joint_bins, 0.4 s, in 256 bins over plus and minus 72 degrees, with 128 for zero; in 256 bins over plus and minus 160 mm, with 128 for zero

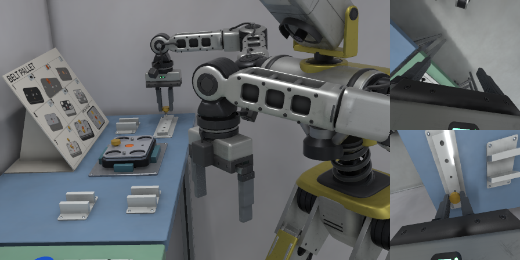R joints 78 137 -82 96 -82 89 -91, 55 -644 909, 0 0 -100, 76 -65 0, 24. L joints 105 35 -88 98 -77 99 -115, 437 128 981, 0 0 -100, 0 100 0, 110. Torso joints 324. Base. Camera 919 752 1373, -54 -78 -32, -81 59 -5

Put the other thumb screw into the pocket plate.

125 126 141 145 132 135 124 0 128 128 128 128 128 128 128 255 129 128 128 128
